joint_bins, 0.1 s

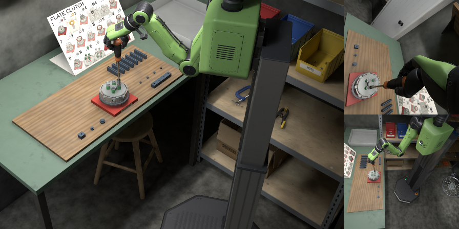R joints 15 6 127 -101 -25, 499 -210 1171, 11 -35 -93, 95 31 0, 24, tips 16 25 124, 24 63 125, 7 65 125, -10 44 55. Torso joints 928. Base. Camera -8 1325 2317, 12 -72 -69, -98 -20 4

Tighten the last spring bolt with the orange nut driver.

128 128 128 127 128 24 128 128 128 128 128 128 128 128 128 128 128 128 128 128 128 128
